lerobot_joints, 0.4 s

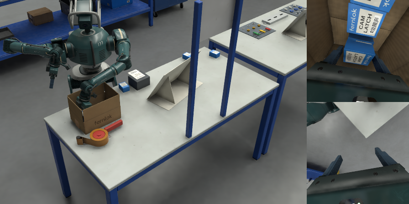R joints 149 60 -127 131 115 -102 160, 298 -297 235, -4 -29 -96, 99 -16 0, 100. L joints 93 -9 -102 61 100 -63 -3, 500 -168 70, 9 -29 -95, 95 32 -1, 88. Torso joints 309. Base. Camera 2253 -289 1468, -76 26 -60, 32 95 -1
{"right_j1.pos": 149.3, "right_j2.pos": 60.1, "right_j3.pos": -126.6, "right_j4.pos": 131.3, "right_j5.pos": 115.0, "right_j6.pos": -102.5, "right_j7.pos": 160.0, "right_grip.pos": 90, "left_j1.pos": 92.9, "left_j2.pos": -9.0, "left_j3.pos": -102.2, "left_j4.pos": 60.5, "left_j5.pos": 100.2, "left_j6.pos": -62.6, "left_j7.pos": -3.4, "left_grip.pos": 80, "t1.pos": 309.0, "forward.pos": 0.0, "left.pos": 0.0, "turn_left.pos": 0.0}

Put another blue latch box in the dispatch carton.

{"right_j1.pos": 147.5, "right_j2.pos": 51.4, "right_j3.pos": -122.9, "right_j4.pos": 132.4, "right_j5.pos": 120.9, "right_j6.pos": -97.4, "right_j7.pos": 167.4, "right_grip.pos": 91, "left_j1.pos": 98.3, "left_j2.pos": -8.5, "left_j3.pos": -100.4, "left_j4.pos": 61.2, "left_j5.pos": 104.2, "left_j6.pos": -66.0, "left_j7.pos": -3.5, "left_grip.pos": 80, "t1.pos": 308.1, "forward.pos": -0.1, "left.pos": 0.1, "turn_left.pos": 0.0}
